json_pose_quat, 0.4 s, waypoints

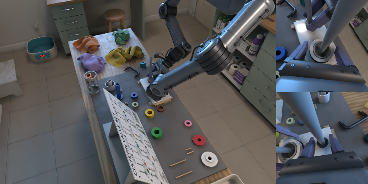R 371 -52 840, 73 -7 -68, -9 -100 0, 47. L 370 58 840, -37 -63 -68, -87 50 1, 87. Base. Camera 741 789 1697, -22 -65 -73, -94 35 -2
{"right": {"position": [0.371, -0.052, 0.840], "rotation": [0.019, 0.916, -0.039, 0.398], "gripper": 0.047}, "left": {"position": [0.370, 0.058, 0.840], "rotation": [0.348, 0.459, -0.793, 0.198], "gripper": 0.087}, "base": [0.000, 0.000, 0.000]}

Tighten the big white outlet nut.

{"right": {"position": [0.374, -0.051, 0.841], "rotation": [-0.090, 0.893, 0.205, 0.391]}, "left": {"position": [0.370, 0.056, 0.840], "rotation": [0.280, 0.650, -0.647, 0.284]}}
